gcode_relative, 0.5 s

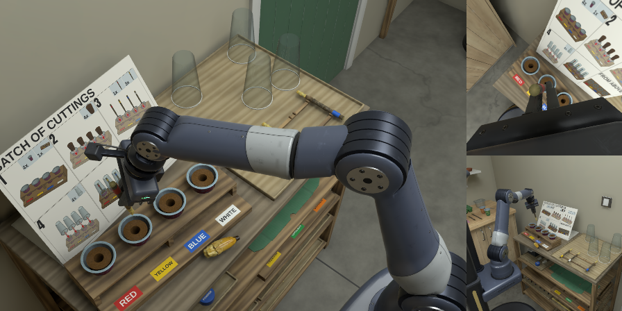R 580 289 267, 33 23 -92, 87 -45 20, 11. Base. Camera 29 550 1139, 43 -44 -79, -71 -71 1

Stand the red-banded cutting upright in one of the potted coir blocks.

G91 G1 X17.2 Y72.6 Z-41.3 A9.9 B6.5 C-10.8 S0.0
